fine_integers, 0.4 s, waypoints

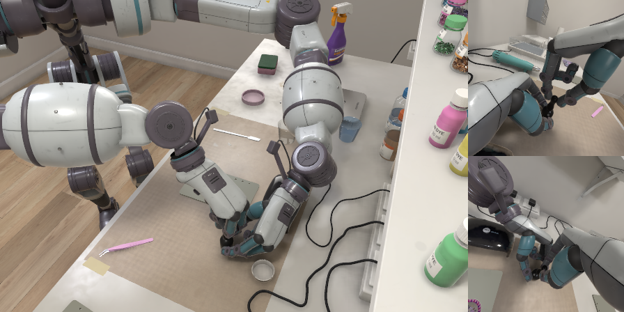R 800 240 79, -1 0 -100, 91 41 -1, 1, tips 22 43 152, 24 73 155, 9 56 79. L 802 247 22, -29 -70 -65, -93 38 1, 12, tips 21 -35 153, 23 -78 155, 9 -56 79. Camera 1212 105 700, -67 25 -69, 35 94 0
80032,23962,7924,-17045,-26285,86,108,2157,4265,15247,2434,7269,15471,902,5557,7856,80238,24708,2179,13192,-19541,5981,1177,2127,-3467,15281,2342,-7769,15467,895,-5598,7865

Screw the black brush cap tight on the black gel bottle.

80012,24000,7925,-24550,-19711,91,52,2357,6005,14607,2693,5534,14779,902,5474,7909,80272,24727,2129,13196,-19547,5997,0,2388,-6253,14385,2838,-4965,14368,894,-5613,7874
